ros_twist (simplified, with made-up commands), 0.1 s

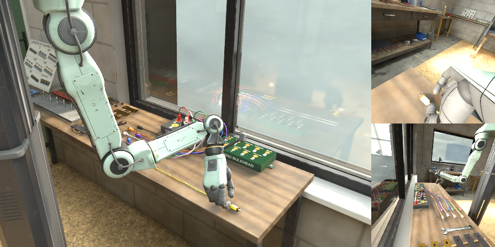R 511 -57 25, 34 -15 -93, -55 -84 -7, 12, tips 22 34 129, 24 78 131, 8 53 90, -14 49 80. Base. Camera 182 -883 742, 19 88 -44, 98 -21 0

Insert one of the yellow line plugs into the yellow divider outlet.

twist: {linear: {x: 0.040, y: -0.038, z: -0.048}, angular: {x: -0.13, y: 0.15, z: -0.01}}
gripper: {position: 0.013}
thumb: {thumb_x: 0.000, thumb_y: 0.000, thumb_z: 0.000}
index: {index_x: 0.000, index_y: 0.000, index_z: 0.000}
middle: {middle_x: 0.000, middle_y: 0.000, middle_z: 0.000}
ring: {ring_x: 0.000, ring_y: 0.000, ring_z: 0.000}
cmd_vel: {linear: {x: 0.000, y: 0.000}, angular: {z: 0.00}}
